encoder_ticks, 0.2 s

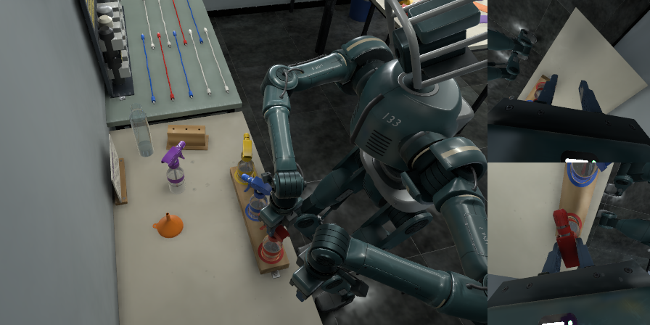R joints 98 -12 -103 69 -79 80 -34, 420 140 185, 2 -2 -100, -91 -41 -1, 28. L joints 112 69 -104 107 -81 94 -28, 421 347 272, 0 1 -100, 91 42 1, 42. Torso joints 395. Base. Camera 678 589 1087, -20 -60 -78, -96 27 4
3158,1906,877,2838,1149,2958,1660,28,3319,2831,868,3263,1123,3123,1728,42,395,0,0,2048

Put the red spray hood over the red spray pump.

3159,1909,876,2846,1148,2956,1664,0,3321,2830,869,3261,1125,3126,1727,42,394,0,0,2048
